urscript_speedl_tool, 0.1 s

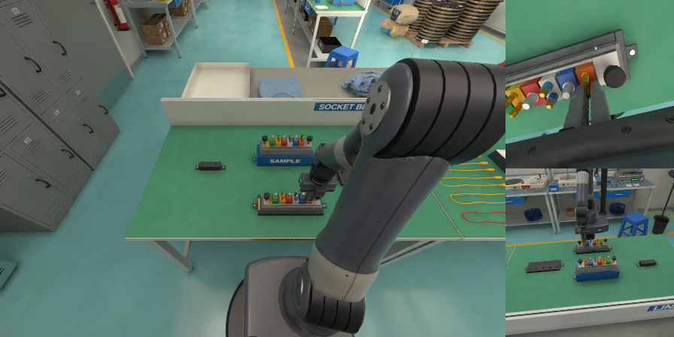R 214 622 358, 0 100 0, 100 0 0, 6. Base. Head 0 52. Camera 713, 0 78 62, 100 0 0

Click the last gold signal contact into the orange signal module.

speedl(in_tool([-0.005, -0.004, 0.033, 0.00, 0.00, 0.00]), a=5)
rq_move(255)
set_base([0.000, 0.000, 0.00])
set_head([0.00, 0.00])
